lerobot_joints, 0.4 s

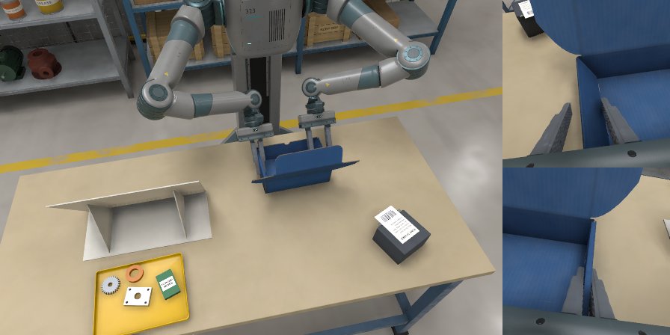R joints 82 29 -117 131 -157 87 -66, 558 -111 30, 67 1 -74, 2 -100 0, 9. L joints 82 30 -117 133 23 -90 116, 553 121 42, 67 0 -74, 2 -100 1, 54. Torso joints 698. Base. Camera 1367 -257 1068, -62 9 -78, 18 98 -4
{"right_j1.pos": 81.5, "right_j2.pos": 29.4, "right_j3.pos": -117.2, "right_j4.pos": 131.0, "right_j5.pos": -157.2, "right_j6.pos": 87.4, "right_j7.pos": -65.9, "right_grip.pos": 7, "left_j1.pos": 82.2, "left_j2.pos": 30.5, "left_j3.pos": -116.8, "left_j4.pos": 133.2, "left_j5.pos": 23.3, "left_j6.pos": -89.5, "left_j7.pos": 116.1, "left_grip.pos": 42, "t1.pos": 698.0, "forward.pos": 0.0, "left.pos": 0.0, "turn_left.pos": 0.0}

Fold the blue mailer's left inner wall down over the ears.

{"right_j1.pos": 81.5, "right_j2.pos": 29.3, "right_j3.pos": -117.3, "right_j4.pos": 130.9, "right_j5.pos": -157.4, "right_j6.pos": 87.5, "right_j7.pos": -65.8, "right_grip.pos": 6, "left_j1.pos": 82.2, "left_j2.pos": 30.2, "left_j3.pos": -116.9, "left_j4.pos": 132.8, "left_j5.pos": 23.7, "left_j6.pos": -89.7, "left_j7.pos": 115.7, "left_grip.pos": 42, "t1.pos": 697.9, "forward.pos": 0.0, "left.pos": 0.0, "turn_left.pos": 0.0}
